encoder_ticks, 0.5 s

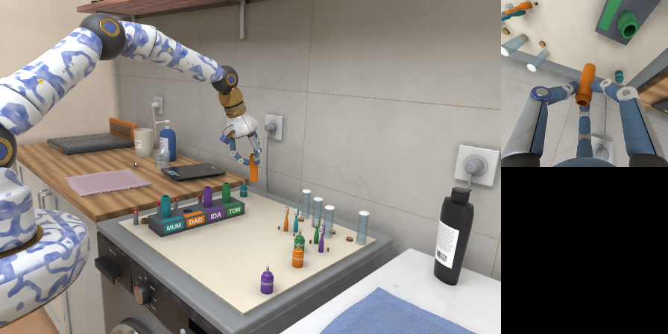R joints -24 50 -33 69 25 46 -85, 729 38 170, 38 -9 -92, 23 97 0, 20, tips 0 -17 146, 16 10 146, -15 9 146. Torso joints 585. Base. Camera -28 -755 441, 66 70 -26, 73 -68 3
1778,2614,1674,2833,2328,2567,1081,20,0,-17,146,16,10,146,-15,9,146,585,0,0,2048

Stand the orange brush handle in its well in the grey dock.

1621,2391,1627,3161,2243,2489,1126,5,0,-7,141,4,2,139,-5,1,140,585,0,0,2048
